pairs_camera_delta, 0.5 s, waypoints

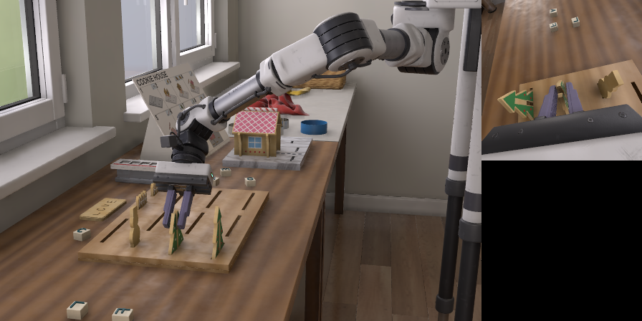R -129 118 1249, -15 86 -49, -98 -5 20, 19. Base. Camera 511, 0 -97 -26

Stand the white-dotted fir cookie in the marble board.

position x=-1 y=+11 z=-2 rotation rx=+0.0 ry=+0.0 rz=+0.1 grip=-11 | base forward=+0 left=+0 turn_left=+0.0
